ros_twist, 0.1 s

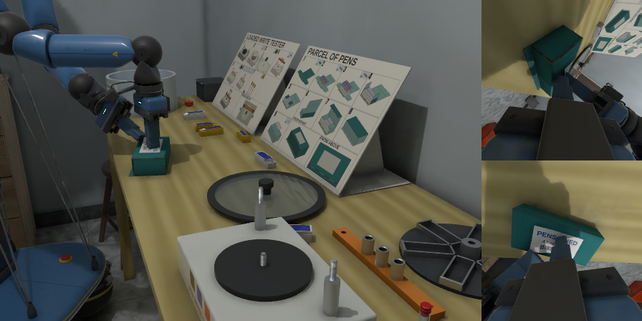R 589 -148 58, -1 1 -100, 70 -72 -1, 0. L 538 -115 65, 82 -33 -47, 53 12 84, 0. Base. Camera 992 -1143 413, -17 92 -36, 98 18 -1

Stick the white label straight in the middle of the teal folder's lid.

right_twist: {linear: {x: 0.000, y: 0.000, z: 0.000}, angular: {x: 0.00, y: 0.00, z: 0.00}}
right_gripper: {position: 0.000}
left_twist: {linear: {x: -0.025, y: 0.021, z: 0.003}, angular: {x: 0.00, y: 0.00, z: 0.00}}
left_gripper: {position: 0.000}
cmd_vel: {linear: {x: 0.000, y: 0.000}, angular: {z: 0.00}}
